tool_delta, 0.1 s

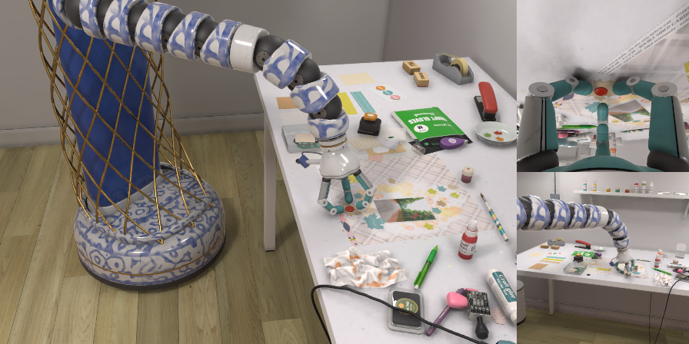R 202 791 1032, 28 94 -18, 87 -17 46, 33, tips 0 -25 133, 21 12 133, -21 12 133. Camera 1547, 0 56 83, 100 0 0

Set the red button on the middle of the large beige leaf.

R499500500500500500501t500500500i500500500m500500500
